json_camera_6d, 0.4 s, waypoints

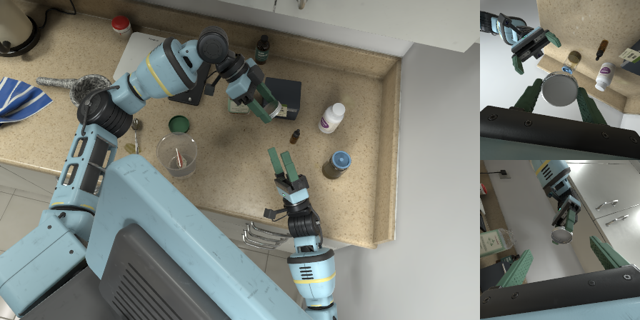R 101 -14 835, -36 -91 -19, 20 13 -97, 100. L 73 -129 812, 64 62 45, 25 -73 64, 61. Base. Camera 962, 5 -36 -93
{"right": {"position": [0.101, -0.014, 0.835], "rotation": [-0.913, 0.384, -0.136, 0.198, 0.127, -0.972], "gripper": 0.100}, "left": {"position": [0.073, -0.129, 0.812], "rotation": [-0.727, 0.293, 0.621, 0.253, -0.726, 0.639], "gripper": 0.061}, "base": [0.000, 0.000, 0.000]}

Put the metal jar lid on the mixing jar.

{"right": {"position": [0.097, 0.052, 0.855], "rotation": [-0.867, 0.262, -0.424, 0.421, -0.071, -0.904], "gripper": 0.100}, "left": {"position": [0.090, -0.110, 0.824], "rotation": [-0.824, 0.516, 0.234, -0.153, -0.601, 0.785], "gripper": 0.051}, "base": [0.000, 0.000, 0.000]}
